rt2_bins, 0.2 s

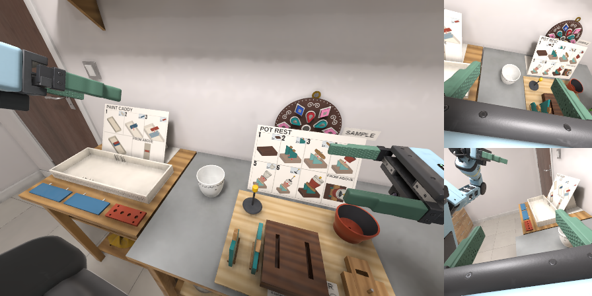R 437 -70 1184, -7 100 -7, 100 6 -3, 110. L 362 360 1275, 86 -13 -49, -8 -99 13, 110. Base. Head 23 35. Camera 179 34 1363, 76 32 -57, 39 -92 0

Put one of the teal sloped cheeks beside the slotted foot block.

0 128 128 128 128 128 128 0 128 128 128 128 128 128 0 126 102 142 128 128
